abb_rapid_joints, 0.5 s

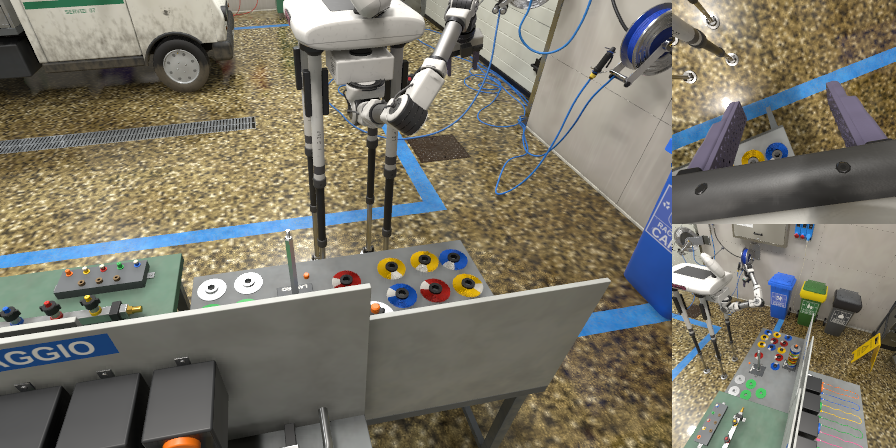R joints -1 107 -39 113 -47 102 -36, 330 301 576, -27 26 -93, 17 96 22, 72. Torso joints 668. Base. Camera 1588 -380 1079, -75 15 -65, 21 98 -2
MoveAbsJ [-0.9,106.9,-39.2,113.2,-47.3,102.4,-36.2], vmax, fine, tool0;
g_MoveTo 72.0;
Set_torso [668.4];
Set_base [0.0,0.0,0.0];

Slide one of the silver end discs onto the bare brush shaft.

MoveAbsJ [8.2,97.0,-24.7,115.6,-41.3,95.9,-32.5], vmax, fine, tool0;
Set_base [0.0,-0.3,0.0];
